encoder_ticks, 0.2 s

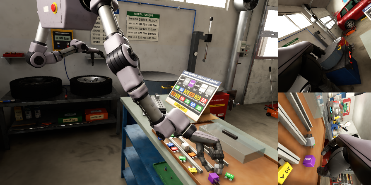R joints -25 40 41 -53 -32 98, 107 -788 68, -38 -58 -72, 72 -67 17, 21, tips 15 21 124, 23 71 126, 5 43 74, -11 40 66, -27 38 59. L joints -25 5 135 0 -45 -2, 408 288 310, 47 8 -88, -88 10 -46, 96, tips 15 12 123, 26 -105 124, 5 -106 125, -16 -106 122, -40 -102 103. Torso joints 714. Base. Camera -508 -910 508, 74 60 -29, 64 -76 5
1768,2500,2519,1442,1679,3163,21,15,21,124,23,71,126,5,43,74,-11,40,66,-27,38,59,1763,2104,3584,2045,1536,2022,96,15,12,123,26,-105,124,5,-106,125,-16,-106,122,-40,-102,103,714,0,0,2048

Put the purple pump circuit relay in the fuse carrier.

1814,2488,2429,1316,1714,3262,21,15,21,124,23,72,126,5,43,74,-11,40,66,-27,38,59,1763,2104,3584,2045,1536,2022,96,15,12,123,26,-105,124,5,-106,125,-16,-106,122,-40,-102,103,714,0,0,2048
